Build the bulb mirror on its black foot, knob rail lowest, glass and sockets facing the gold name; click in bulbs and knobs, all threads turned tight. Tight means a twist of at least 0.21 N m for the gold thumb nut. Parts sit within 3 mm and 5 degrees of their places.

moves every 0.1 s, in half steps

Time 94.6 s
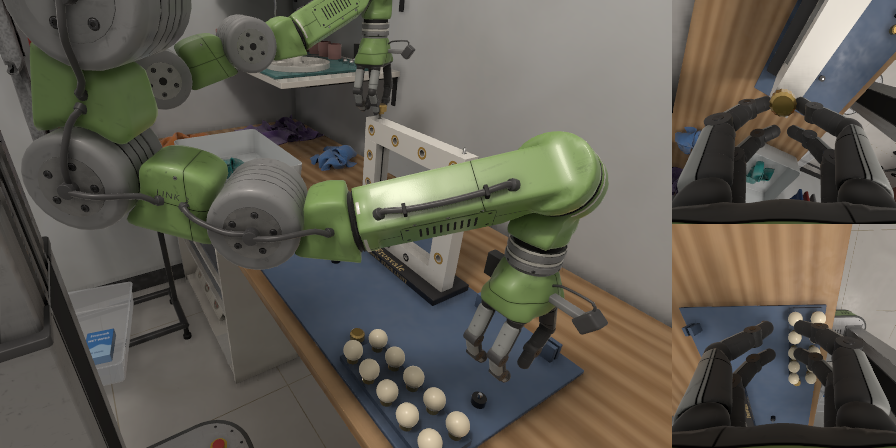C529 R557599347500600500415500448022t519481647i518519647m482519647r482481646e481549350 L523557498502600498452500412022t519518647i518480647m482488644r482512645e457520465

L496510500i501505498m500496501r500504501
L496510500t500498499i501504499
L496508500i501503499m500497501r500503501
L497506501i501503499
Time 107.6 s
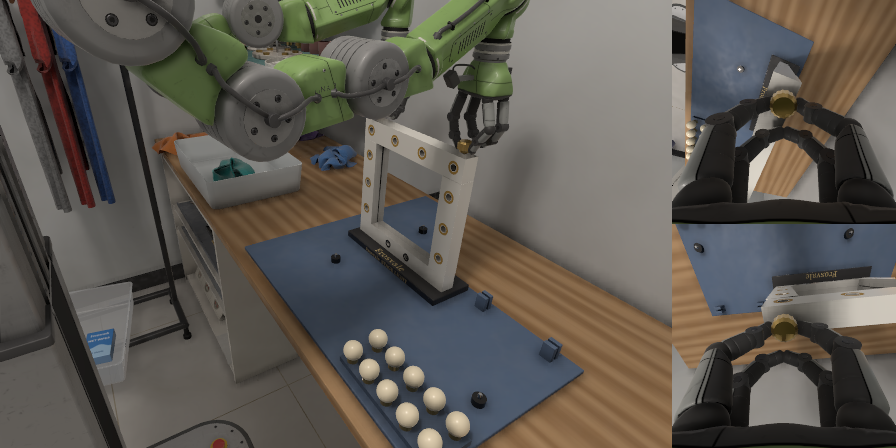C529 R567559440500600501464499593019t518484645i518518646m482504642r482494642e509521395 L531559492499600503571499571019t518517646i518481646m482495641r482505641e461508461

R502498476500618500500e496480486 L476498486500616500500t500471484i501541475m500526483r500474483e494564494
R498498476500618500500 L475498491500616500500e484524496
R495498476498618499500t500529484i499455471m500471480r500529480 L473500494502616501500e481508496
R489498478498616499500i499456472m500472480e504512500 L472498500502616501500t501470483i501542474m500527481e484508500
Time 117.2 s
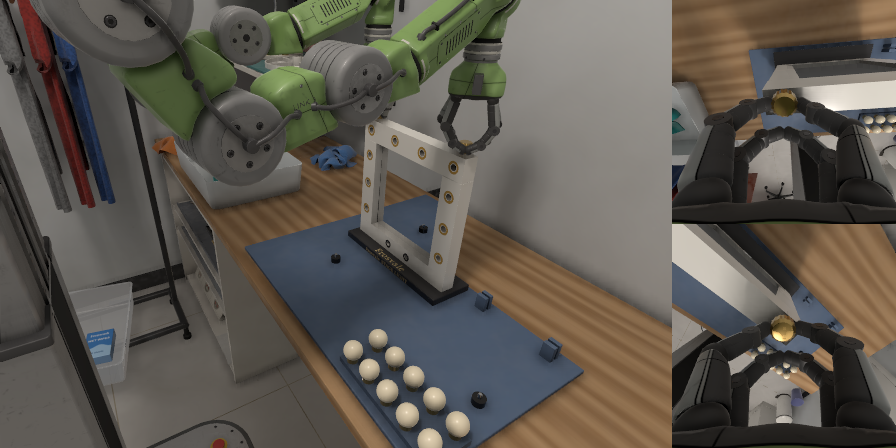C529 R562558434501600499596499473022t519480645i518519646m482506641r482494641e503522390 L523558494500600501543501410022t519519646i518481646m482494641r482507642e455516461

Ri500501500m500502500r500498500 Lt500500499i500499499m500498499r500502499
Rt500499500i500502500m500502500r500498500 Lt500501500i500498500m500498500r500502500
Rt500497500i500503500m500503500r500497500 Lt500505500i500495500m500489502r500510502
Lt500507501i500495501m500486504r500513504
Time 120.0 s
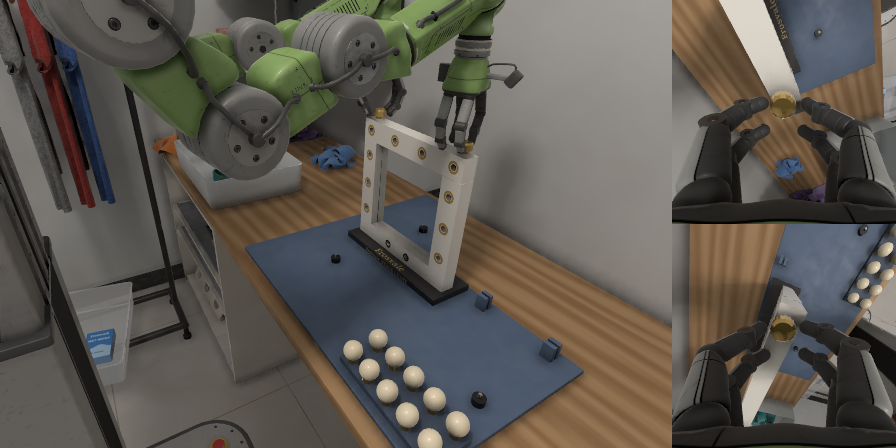C529 R559558440500600500452500412035t518474646i518525647m482525647r482475646e501514392 L526558500500600501402500479034t519525646i518475647m482475646r482525647e461521466

R492498482500384500500 L482498492500382500500
R497500480498384499500 L484500488498382499500
R500500479498382499500e510532499 L486500485498384499500e483472490
R504498481500382500500e512538500 L486498483500384500500e485478487
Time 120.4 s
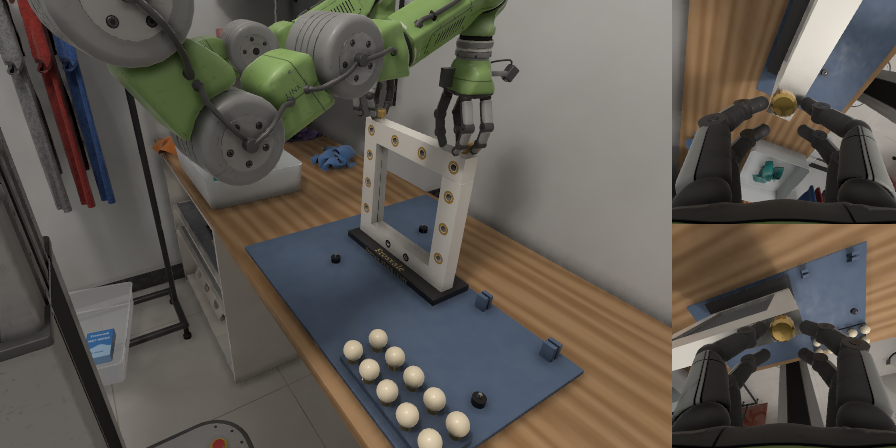C529 R559558437501600500536500407035t518474646i518525647m482525647r482475646e500514390 L523558498500600500453500412034t519525646i518475647m482475646r482525647e458522465

R504500484500402500500t500504500i500495500m500495500r500504500e507510495 L491496483500400500500t500496500i500505500m500504500r500496500
R501498489500446500500t500509500i500490500m500490500r500510500e504494497 L494498490500444500500t500490500i500510500m500509500r500490500
Rt500507498i500489497m500489497r500511497e503498502 Lt500493498i500511497m500510497r500489497
R498498499500498500500t500520491i500471486m500471486r500528487 Lt500480491i500530485m500530486r500470486
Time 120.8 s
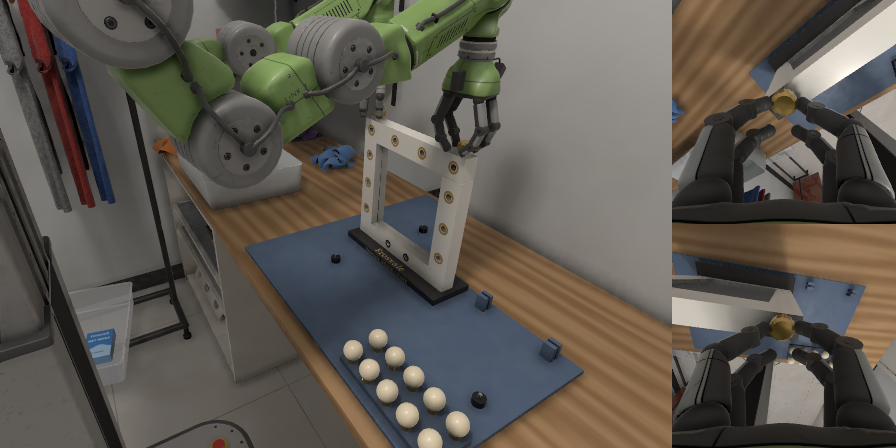C529 R559558435500600500566500425024t518479646i518518646m482514645r482485645e500515389 L523558496500600500488500401023t519520646i518480646m482485644r482515645e457522464

Rt500533481i500456470m500458470r500542471 Lt500467480i500547468m500543471r500457470
Rt500538476i500451461m500460467r500540468 Lt500461475i500551460m500541468r500460467
R496496500500518500500t500534480i500455468m500470478r500531478 L498496499500518500500m500535473r500465472
R491494504500564500500t500539476i500450461m500464472r500536472 L503496506501564498500t500461475i500551461m500536472r500463471
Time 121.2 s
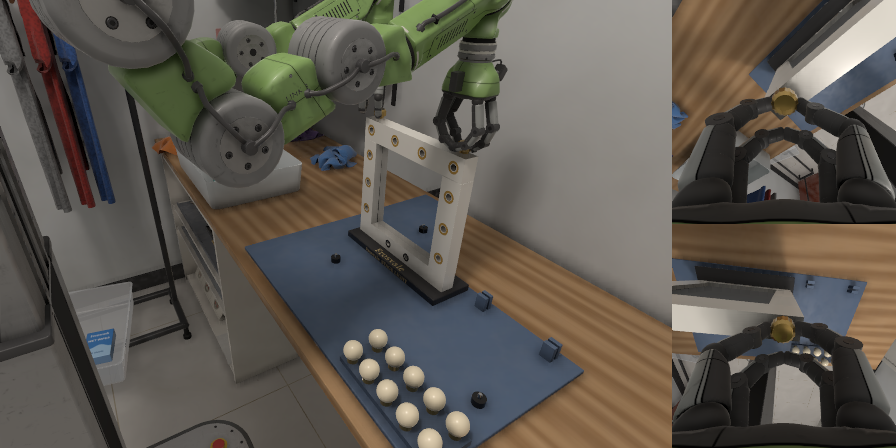C529 R559558436500600500558500418019t519481645i518517645m482504639r482495640e500515389 L522559497500600500477500403019t518518645i518483645m482496640r482505640e457522464

R490494510501604498500 L508496511501602498500
R492494514501618498500 L510496510500618500500m500536471
R496494516503620499500m500464471e509508517 L514496508500620500500e511464509
R501494514503620499500 L515496502500622500500e512468507
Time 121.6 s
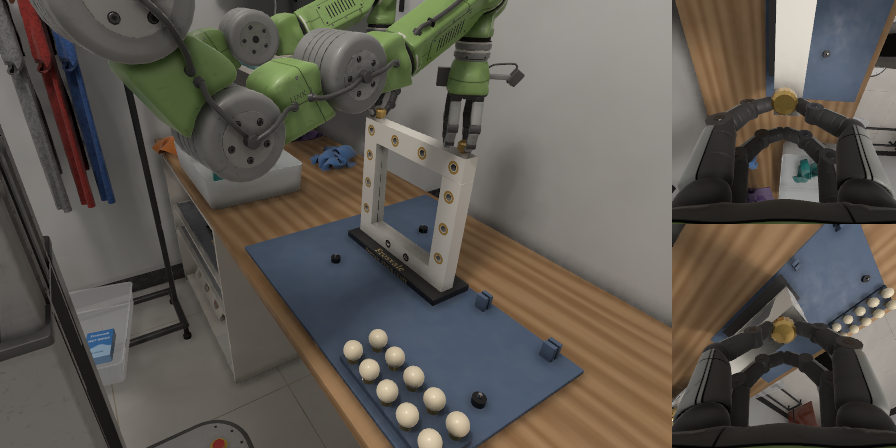C529 R559558440500600500475500403018t519483644i518517645m482504640r482495640e501519392 L525559501500600500411500454018t518517645i518483645m482495640r482504640e458517465

R504494514503620499500e512506511 L516496495501622498500e516482504
R507494513501620498500e513486514 L517496491500622500500e520494505
R509494509501620498500t499536478i500448460r500537471e514482512 L516496488500622500500t500463476i500552459e520496505
R512494507503618499500e516488512 L514496483498622499500e518494501
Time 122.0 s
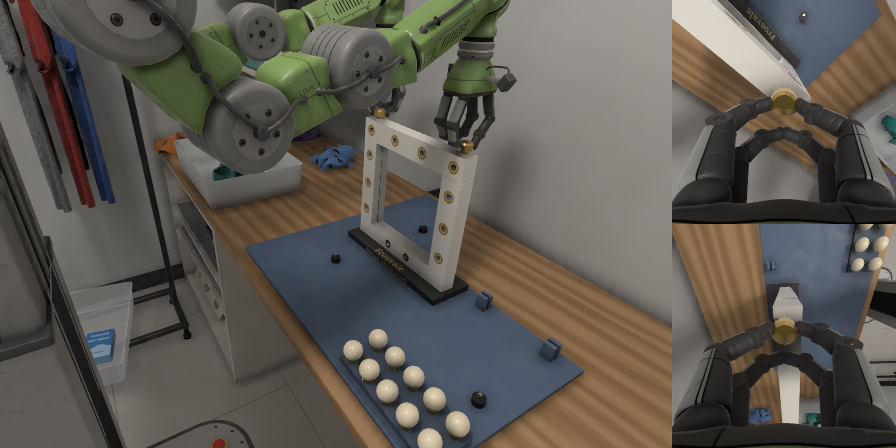C529 R561559442500600499409500459018t519484644i518518645m482504640r482495640e503518394 L530559501500600501408500540018t518517645i518482645m482495640r482504640e461514466

R514494503503618499500e519492511 L509496480500622500500e513492498
R514494499501618498500e519502511 L506496478499622502500
R515494497501618498500e518504508 L502496476499620502500
R516494493501620498500 L498496476499620502500
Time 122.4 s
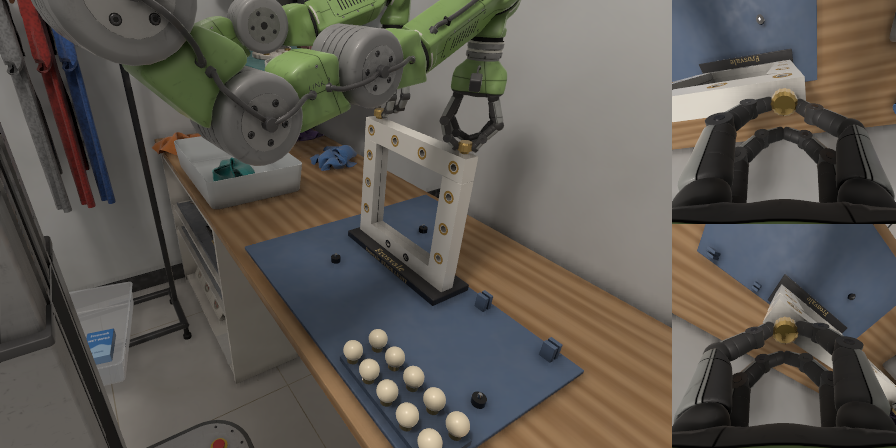C529 R565559442499600500410499544018t518484644i518518645m482504640r482495640e506517395 L532559497501600500473500596018t517517645i518482645m482495640r482504640e462511464

R513494489499620497500 L493496475500622500500
R512494486499618497500 L488496477500622500500
R510494483499618497500e507488492 L483496481502620501500e503544495
R506494481499620497500e500480488 L481498485501620503500e505554498
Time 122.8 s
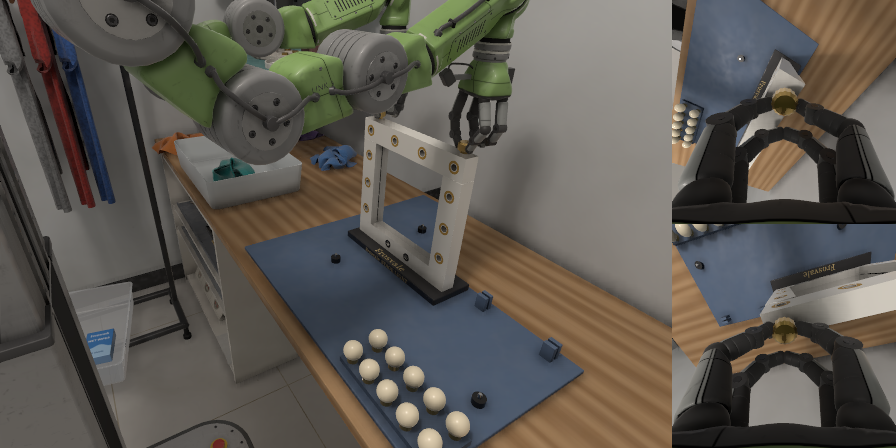C529 R567559439499600500478500598018t518484645i518518645m482504640r482495640e508519394 L532559492501600500559499581018t517517645i518483645m482495640r482504640e461512462

R503494479499620497500e501490489 L478496490502620501500e499524497
R500494479499620497500t500535478i500447458 L476496493502620501500e490504497
R496494479499618497500e507510499 L475498500502620501500e489502499
R493494480500620500500 L475496504502620501500e490502501
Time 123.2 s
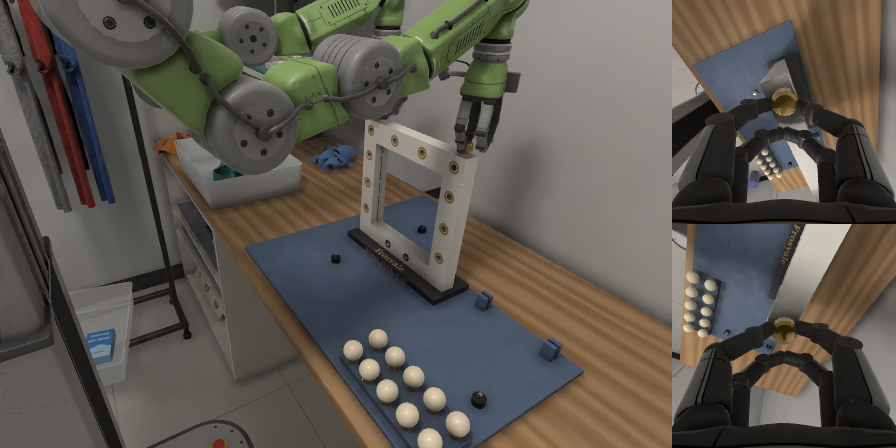C529 R566559436500600500562500579018t519484645i518518645m482504640r482495640e507520392 L528559490500600500600500506018t517517645i518483645m482495640r482504640e459516461

R490496481500620500500e505508496 L477496508502620501500e489502503
R487494483500620500500 L479496513503620499500e491500504
R485496487498620499500 L481496517503620499500e493500508
R483496490500618500500 L485496519503622499500e497500510
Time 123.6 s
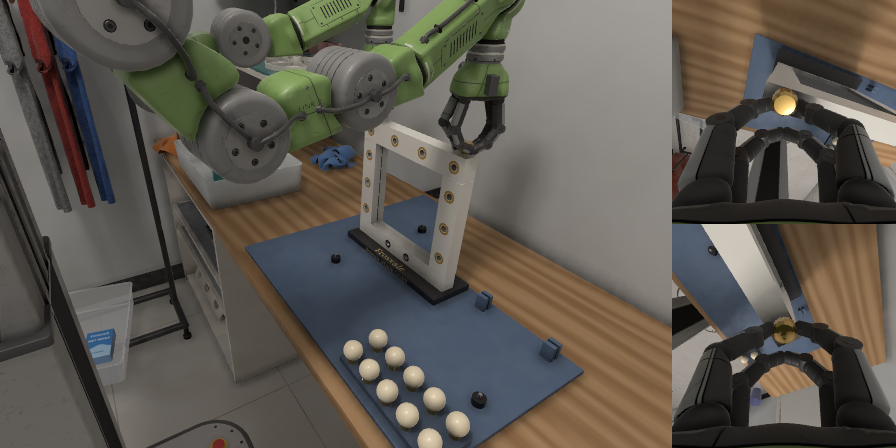C529 R563559435501600500600499501018t519484645i518518645m482504640r482495640e505524391 L523559492500600500568500426018t517517645i518483645m482495640r482504640e456517460

R484496491500600500500 L490496517502602501500e500494509
R491496492500556500500 L496496511502556501500
hold
L500496500501504498500
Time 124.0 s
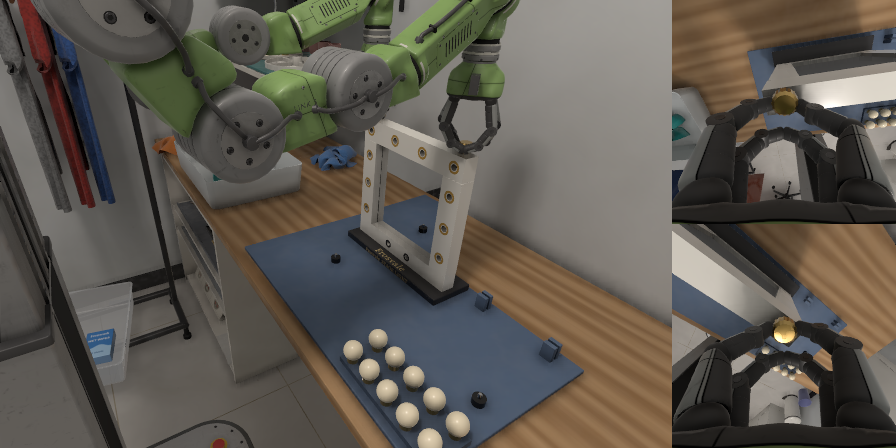C529 R561559435501600500594499466018t519484645i518518645m482504640r482495640e503524391 L523559494500600500537500407018t517517645i518483645m482495640r482504640e455516461

hold
hold
R497498496 L497498496500500500500
hold
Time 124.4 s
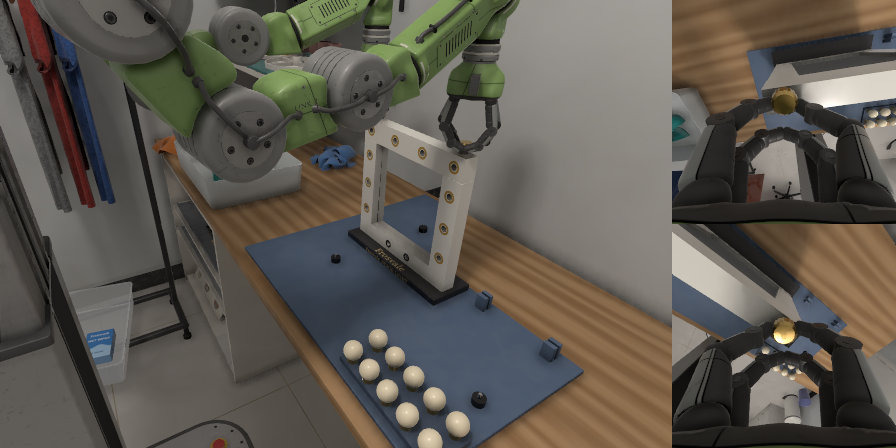C529 R561559435501600500594499466018t519484645i518518645m482504640r482495640e504524391 L522559494500600499537500407017t518516645i518483645m482495640r482504640e455516461

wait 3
R497498496500500500500 L497498496500500500500
Rm500465471r500536471 Lr500464470
Ri500448457m500465470r500535470 Lm500535471r500465470
Rm500466470r500534470 Li500551460
Rt500532481i500451463m500469474r500531474 Lt501467479i500548466m500531474r500469474
Rt500516494i500474488m500486491r500514491 Lt500484493i500525489m500514491r500486491
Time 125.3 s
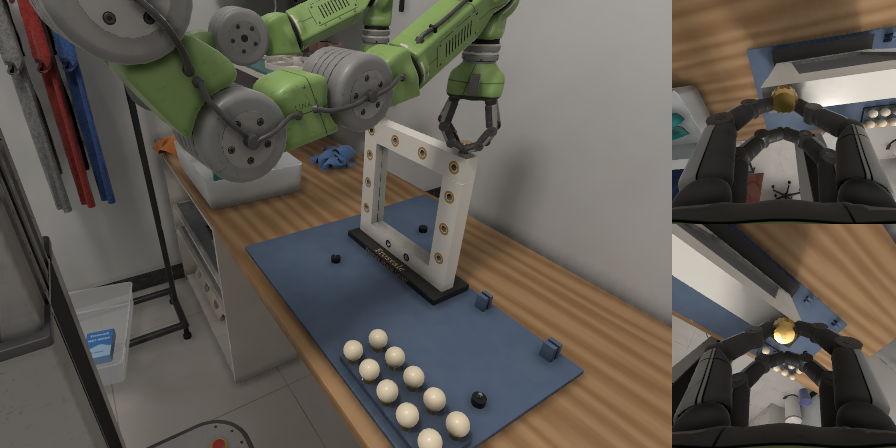C529 R561559435501600500594499466018t519484645i518518645m482504640r482495640e504524391 L522559493499600500538500407016t518516644i518483645m482495640r482505640e455516461

Rt500499500i500499500m500504500r500496500 Lt499500500i500501500m500496500r500504500
Ri500501500m500505501r500495501 Lt500501500i500499500m500495500r500505500
Rt500499500i500501500m500506501r500494501 Lt500501500i500499500m500494501r500506501
Rt500499500i500501500 Lt500501500r500504501
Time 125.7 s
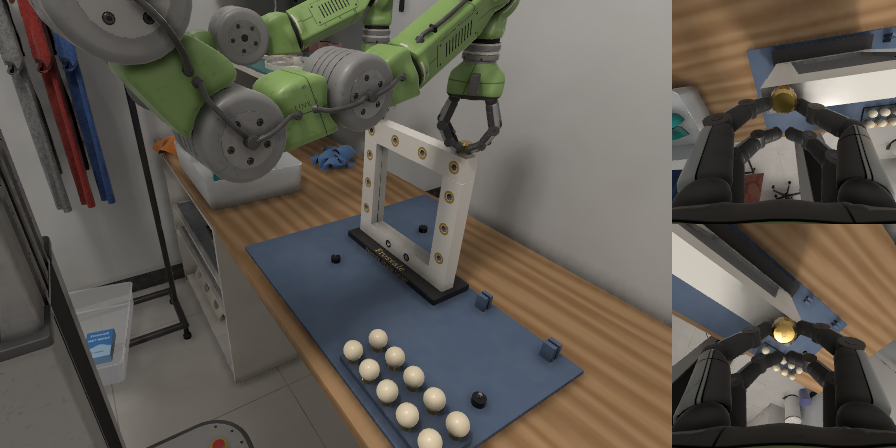C529 R561559435501600500594499466024t519480645i518521646m482510641r482490641e504524391 L522559493500600500537500407022t518518645i518480646m482490640r482510641e455516461

Rt500497499i500502499m500503500r500497500 Lt500503500i500498500m500497501r500503501
Rt500494500i500504500m500511503r500490503 Lt501507500i500495500m500489503r500511503
Rt500494501i500505500m500513504r500488504 Lt501507501i500494500m500488504r500513504
Rt500497502i500503501m500512505r500489505 Lt501504501i500496500m500489504r500512504
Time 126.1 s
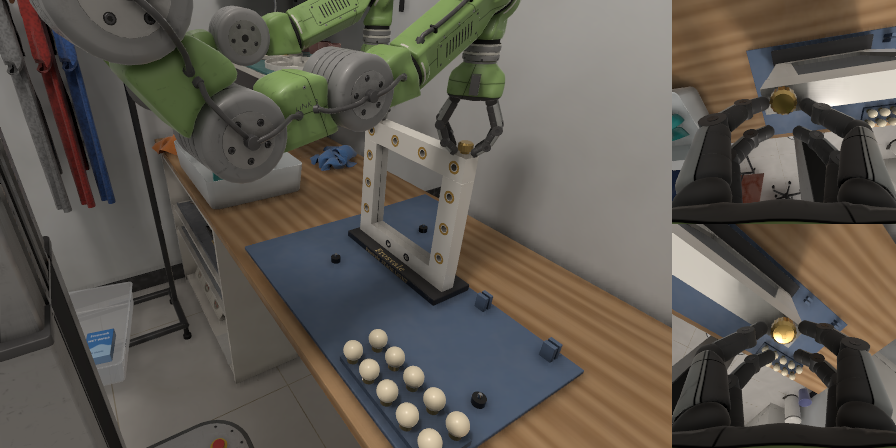C529 R562559435501600500594499466034t519474646i518525646m482521644r482479644e504524391 L522559493500600499537500407034t518525646i518475646m482479644r482521644e455516461

R497498498500498500500t500500501r500493503 Lt500501501i500499501m500493503
R501496494500464500500 L502498497501466498500
R509494489500418500500 L508496493501418498500
R514494492500390500500m500501500 L513496489500388500500r500501501
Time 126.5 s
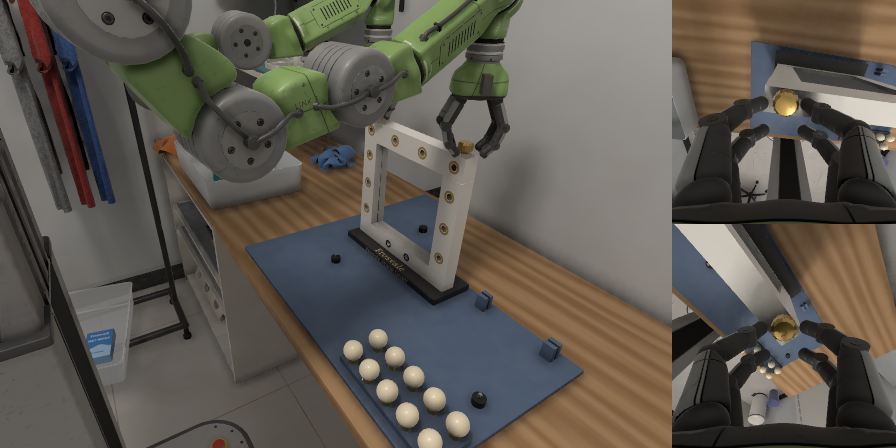C529 R563558434501600500600499506034t519475647i518525647m482525646r482475646e504523391 L524558493500600500570500429034t518525646i518475647m482474646r482525646e456518461

R516498500500382500500 L514498487500382500500e521510500
R515498506500380500500e509486505 L515500490500382500500e516500500
R511498509500382500500 L514498496500382500500r500499500e517496503
R508498511498382499500e509488505 L513498501500382500500e518496505
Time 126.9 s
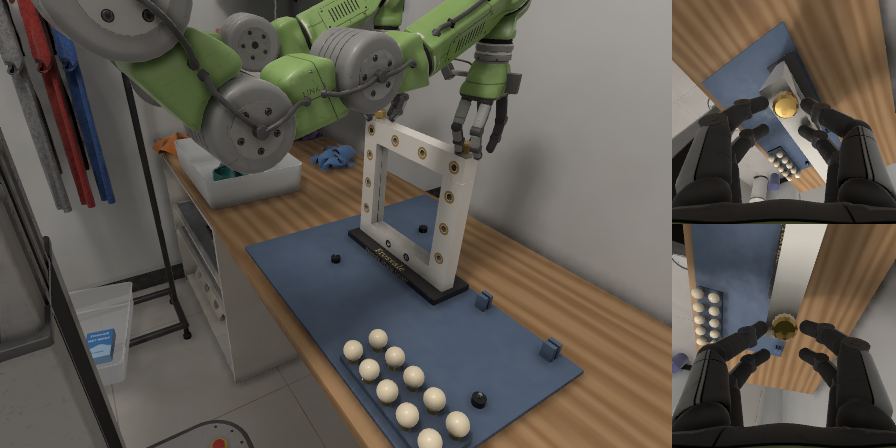C529 R567558436500600500558500581034t519475647i518525647m482526646r482474646e506518391 L528559491500600500600500509034t518525646i518475647m482474646r482526647e459519461

R506496515498382499500e507492508 L514496503501382498500e518494505
R500500516500382500500 L510500506500380500500e518496508
R497496517500382500500e506482506 L510498510500380500500e519498511
R492498514500382500500e500474509 L508498514501382498500
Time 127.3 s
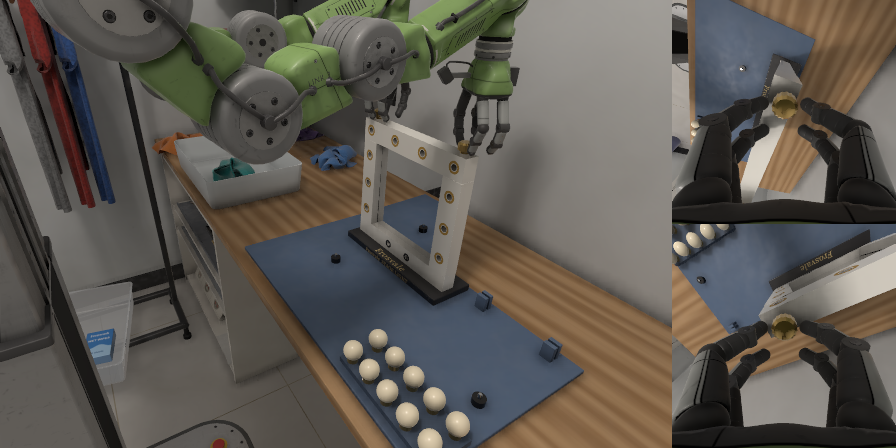C529 R567558440500600500474500596034t519475646i518525647m482526646r482474646e507515393 L531559493500600500555500583034t518525646i518475647m482474646r482526647e462518463

R488500514500382500500e500484512 L504498514501382498500e515504513
R486494513501382498500e497492510 L498496515500380500500e511496513
R482498511498380499500e495500509 L496498516498380499500e507494513
R480498507498380499500e494502506 L492498514499382497500e503500511
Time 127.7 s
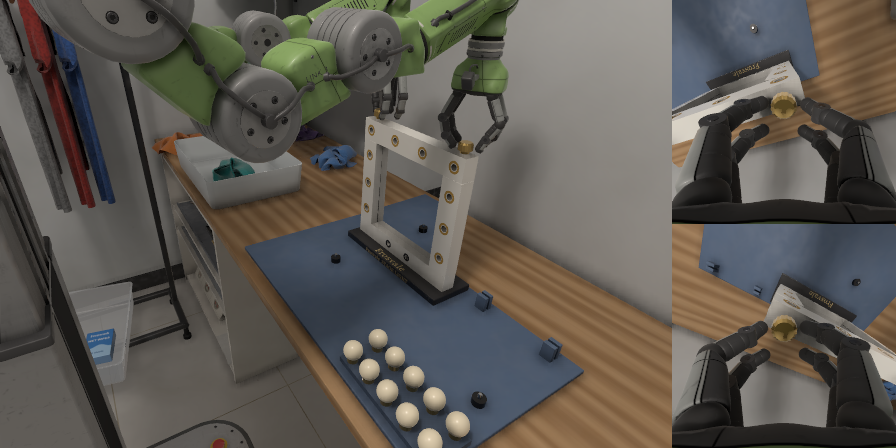C529 R565558443501600500408501540034t519475646i518525647m482526646r482474646e506513395 L532558497500600500470500595034t518525646i518475647m482474646r482526647e464518465

R478498502500382500500e493504501 L488498514501382498500e501504510
R479498497500382500500e494508499 L486498513500382500500e500500509
R481498494500382500500e492504498 L483498509500382500500
R483500490500382500500 L481498505500382500500
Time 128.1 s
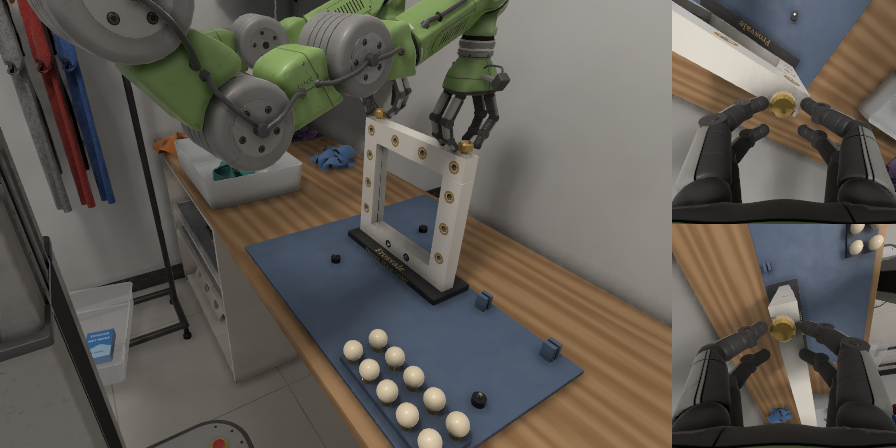C529 R561558442501600500411501455034t519475646i518525647m482526646r482474646e503514394 L529559500500600500407500537034t518525646i518475647m482474646r482526647e463519466

R482500487500382500500 L478500502500380500500
R486498485498382499500 L479498497500382500500
R489498482498382499500 L479498493500382500500
R493498480500380500500e502524497 L480498491498382499500e482480492
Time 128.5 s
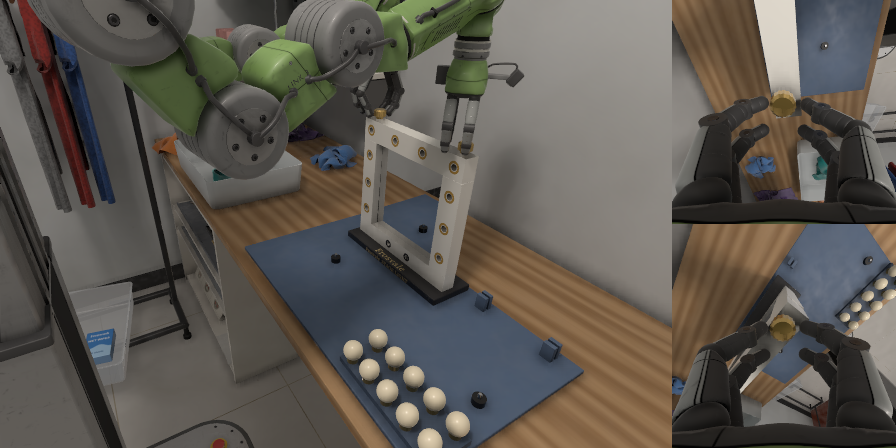C529 R559558439501600500479500402034t519475646i518525647m482526646r482474646e499510391 L525559500500600500413500451034t518525646i518475647m482474646r482525647e461524466

R496498479500380500500e506540497 L482498487498382499500
R500500479500382500500 L488498484501380498500
R505500480498382499500t500501500i500499500m500499500r500501500e506500497 L492500482500382500500i500502500r500499500e498506492
R505498487500416500500t500506500i500493500m500494500r500506500e510504499 L494498485500416500500t500494500i500506500m500506500r500493500e497490494
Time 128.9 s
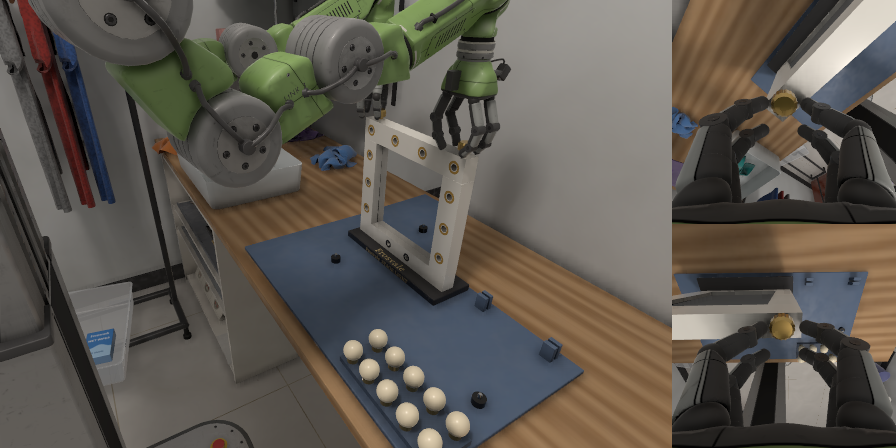C529 R559558436501600500560500420033t519476646i518525647m482526646r482475646e500515389 L523558497501600500480500402033t518525646i518476647m482474646r482525647e458523464

R501500494500464500500t500510500i500490500m500489500r500510500 L495500493500464500500t500490500m500511500r500490500
Rt500507498i500489497m500489497r500511497 Lt500494500i500506500r500495500
Rt500520491i500472486m500473487r500527487 Lt500499500i500506500m500505500r500495500
Rt500533480i500456470m500459472r500541472 Lt500489496i500516494m500513495r500485494
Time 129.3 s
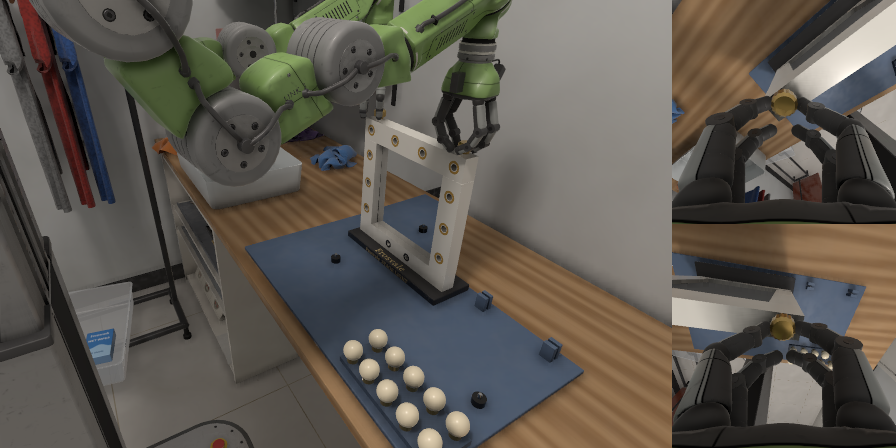C529 R559559436500600500566500425020t519481646i518517645m482506640r482495640e500516389 L523559496501600500488500401023t518520647i518481647m482485646r482516647e457523464

R497496498500500500500t500538475i500451461m500461469r500540468 Lt500473486i500537479m500533480r500464479
Rm500466473r500534473 Lt500460474i500551460m500545463r500454462
R497494496500502500500t499539475i500449460m500464472r500536472 L497496498500502500500t500460474i500551460m500538468r500462468
R495494502501536498500 L498496503500536500500t500460473i500552458m500538468r500462468
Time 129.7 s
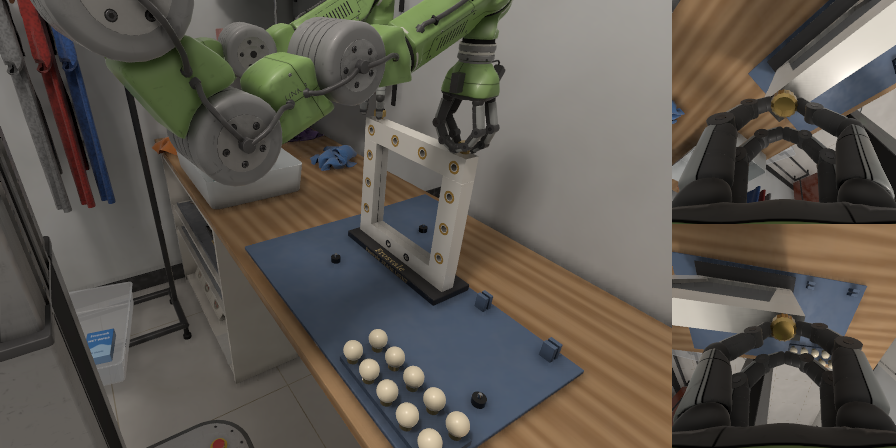C529 R559559436500600500564500423018t518483645i518517645m482505640r482496640e500515389 L523559497500600500484500401018t518517645i518483646m482495641r482504640e457523463

R493494508501584498500 L501496510500582500500r500462469
R493494512501612498500 L505494512500610500500m500539468
R495494513501620498500 L509496512501618498500
R499494513503620499500 L511496509501620498500
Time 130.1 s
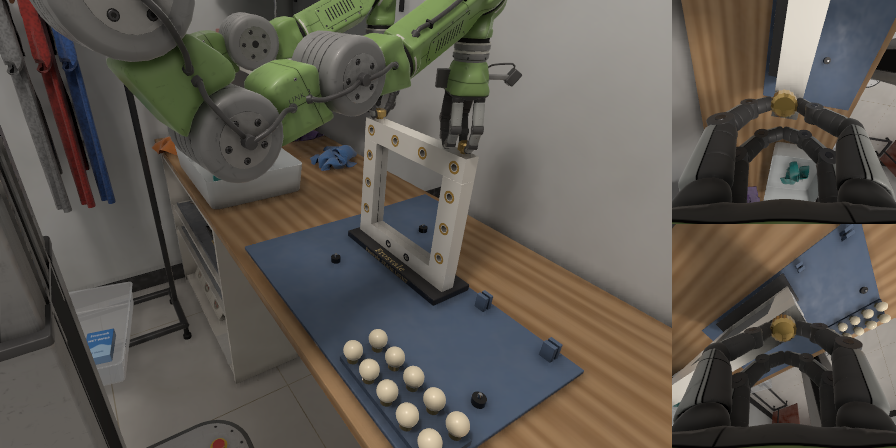C529 R558559439501600500488500401018t517483645i518517645m482505640r482496640e501520392 L525559500500600500417500444018t518517645i518482646m482495641r482504641e458519465

R504494514503620499500 L511494504500618500500
R508494511500620500500 L514496499500618500500
R509494508500620500500e515502513 L515496494500618500500e518486505
R511494504501620498500e511496509 L512494491500620500500e519496504
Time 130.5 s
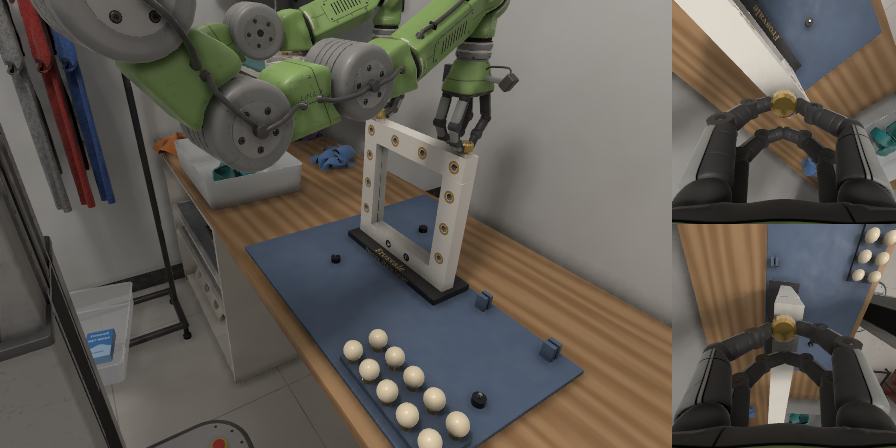C529 R560559443500600500415500447018t517483645i518517645m482505640r482496640e504522395 L529559500500600500404500529018t518517645i518482646m482495641r482504641e460514466

R515494502501620498500e510494506 L512494486500620500500e518496501
R515494497501618498500e512492507 L509496484502618501500e514494499
R516494493501618498500t502538475i499448459m500464471r500536470e514476503 L505494480502618501500e512498495
R515494490500620500500e513476501 L501496478500620500500e510498494
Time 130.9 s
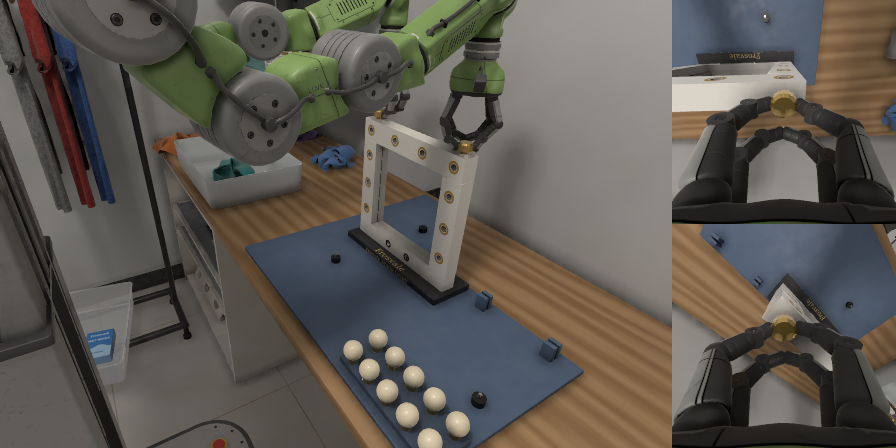C529 R564559443500600500405500532018t519483645i518518645m482505640r482496640e506519396 L532559498500600500462500592018t518517645i518482646m482495641r482504641e462514465

R513494485501620498500e516490500 L497496477500618500500e507500495
R511494481501620498500e514498499 L492496477502618501500e506504494
R507494479501620498500e512498495 L488496480502620501500e501504494
R504494477500620500500 L485496482502620501500e497500494
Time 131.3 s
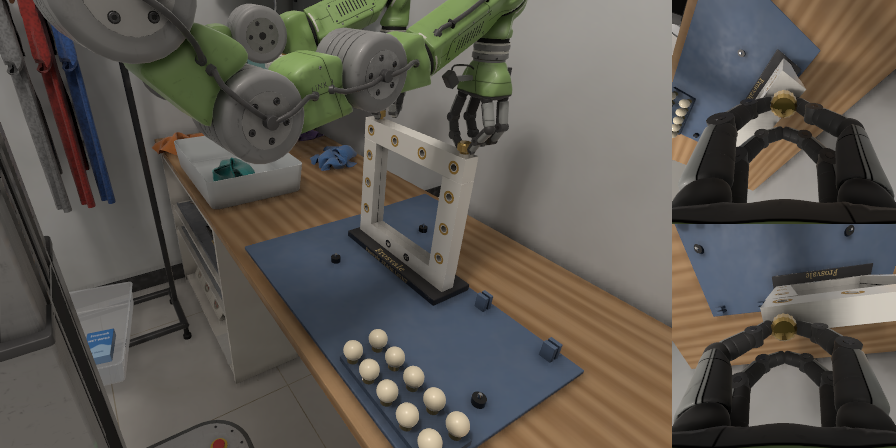C529 R567559440500600500466500594018t520483645i518518645m482505640r482496640e507519394 L532559493500600500548500588018t518517645i518482646m482495641r482504641e462515463

R499494477500618500500 L481496485502618501500e494498494
R495494476500618500500e509508500 L479496488502618501500e493502496
R491494479500618500500e503498499 L477496492500618500500e492506498
R486494481500620500500 L475496495500618500500e491506500
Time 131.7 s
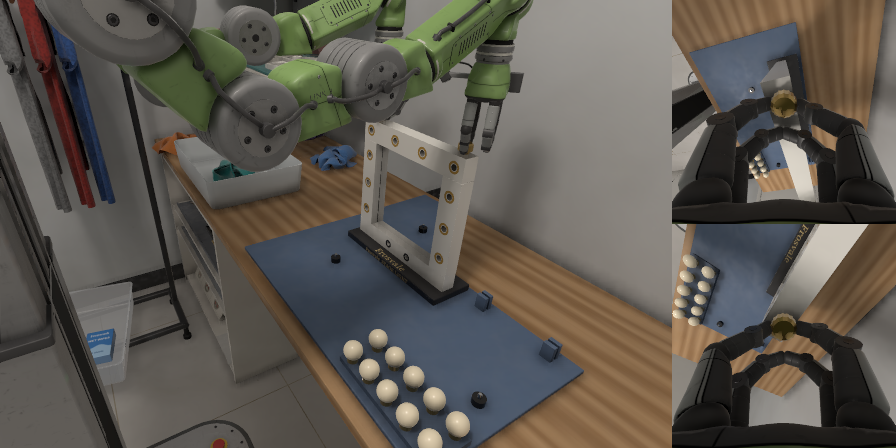C529 R567559436501600500551500586018t520483645i518518645m482505640r482496640e507521393 L529559491500600500598500518018t518517645i518482646m482495641r482504641e459515461

R483494481500620500500e503508499 L475496500502618501500e491506500
R480494486500618500500t498538476 L475496504502618501500e492504502
R478494490502618501500 L477496508500618500500e491502504
R478496494502618501500 L480496512501620498500
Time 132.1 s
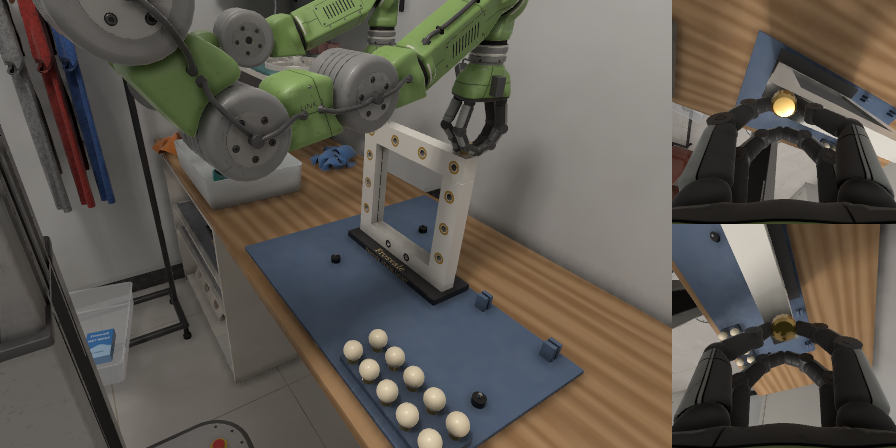C529 R564559434501600500599499514018t518483645i518517645m482505640r482496640e505525391 L525559492500600500576500435018t518517645i518482646m482495641r482504641e456516461

R479496497500618500500 L482496515501618498500e495498509
R483494497500584500500 L487496511500582500500e502504508
R492494498502536501500 L493496505500534500500
hold
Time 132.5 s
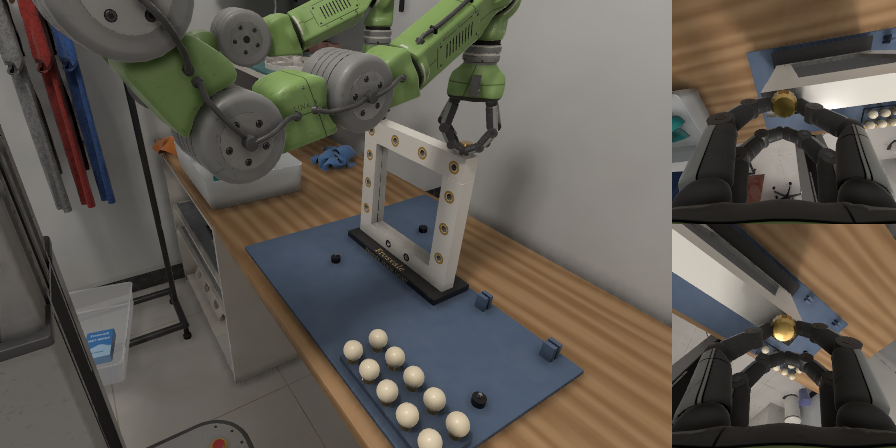C529 R561559434500600500594500466018t518483645i518517645m482505640r482496640e503524390 L523559494500600500536500407018t518517645i518482646m482495641r482504641e455516461

hold
Rt501527486i499461477m500474483r500526483 Lt500472486i500540476m500528481r500472481
Rt500507498i500489497m500493497r500507497 Lt500493498i500511497m500508497r500492497
Rt500499500i500500501m500500501r500500501 Lt500501500i500500501m500500501r500500501
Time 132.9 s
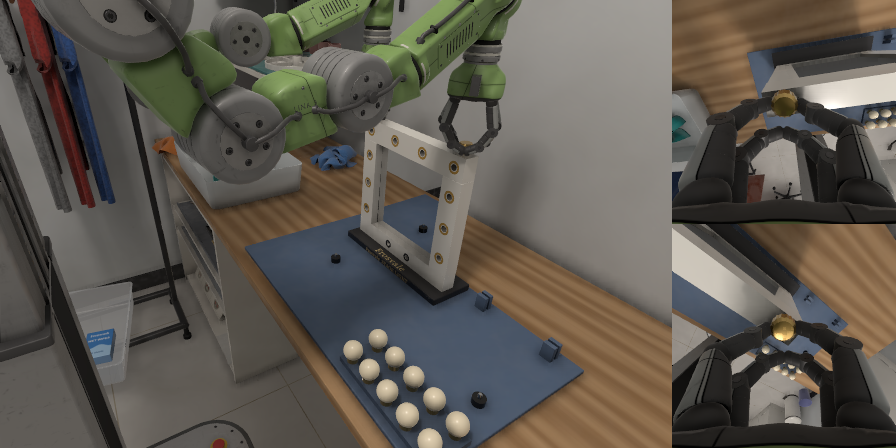C529 R561559434500600500594500466021t518481646i518518646m482506641r482495641e503524390 L523559494500600500537500407021t518519646i518482647m482494642r482505642e455516461

R497496496t499499500i500501500m500501500r500499500 L496496500500500500500i500499500m500499500r500501500
R497498496500500500500t500499499i500501499m500501499r500499499 Lt500501499i500498499m500499499r500501499
Rt500499499i500502499m500501499r500499499 Lt500501499i500498499m500499499r500501499
Rt500496500i500505500m500509502r500491502 Lt500505500i500494500m500491501r500510501
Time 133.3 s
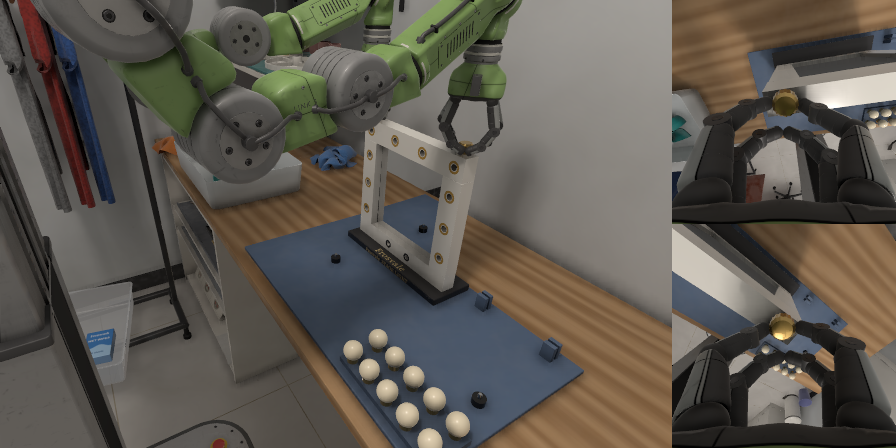C529 R562559434500600500594500466026t518478646i518520646m482508641r482492641e503524390 L523559494500600500537500407026t518522645i518480646m482491642r482507642e455516461

Rt500495501m500513504r500487504 Lt500507500m500487503r500514503
Rt501495501i500504501m500513504r500486504 Lt500505501m500487504r500514504
Rt501499501m500510503r500490503 Lt500500501m500491503r500510503
R498498499500486500500m500506502r500494502 L500500496501486498500m500494502r500506502
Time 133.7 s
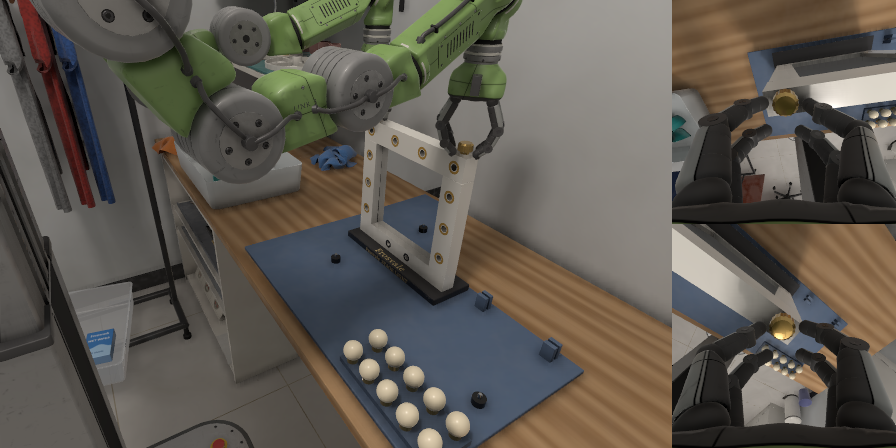C529 R562559434500600500595500467035t519474647i518525647m482523646r482477646e504524390 L523559494500600500538500408035t518526647i518475647m482477646r482522646e455516462

R504498497500444500500 L503498490501444498500
R511498497500404500500m500502501r500498501 L505498487500406500500m500498500
R514498499500388500500 L510498487500388500500r500501500
R515498502500388500500r500499500e510490503 L513498489500386500500r500501500e518504501
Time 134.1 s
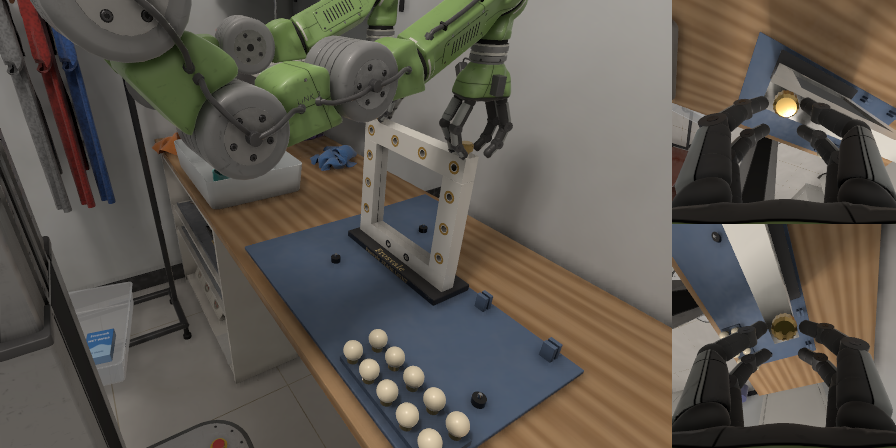C529 R564559434500600500593500535034t519474647i518525647m482525647r482475647e505521390 L525559492500600501588500453034t518525647i518475647m482475646r482525646e457520461

R512498507500388500500e510496506 L514500492500386500500e515494502
R510498510500386500500 L514498496498388499500e517494503
R507498513498386499500e508486507 L513498501498386499500e518496505
R504496514501386498500 L512496502500386500500e518494508
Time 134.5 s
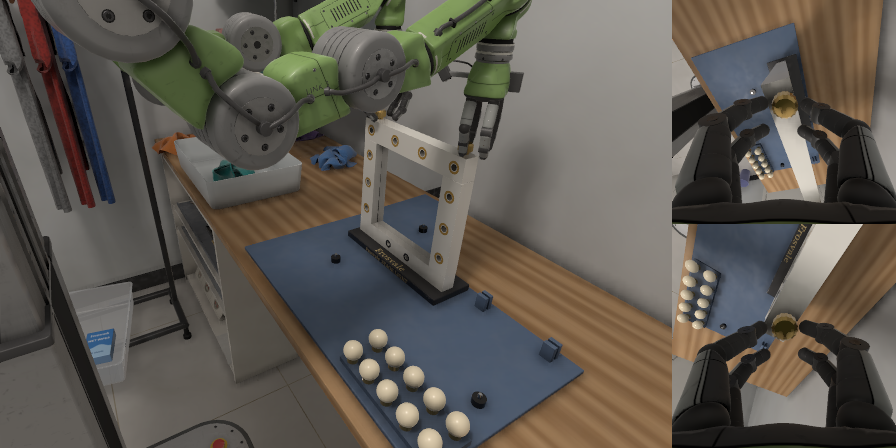C529 R567559437500600500535500594034t519474647i518525647m482525647r482475647e507518392 L529559492500600500594500535034t518525647i518475647m482475646r482525647e460518461

R498498515500386500500e506490506 L510500506500386500500e517496507
R496496516500388500500 L510496510501386498500e517498510
R494498515500388500500e504488509 L507500513500386500500e514500512
R490496513501386498500e498478508 L504496514500386500500e514500512
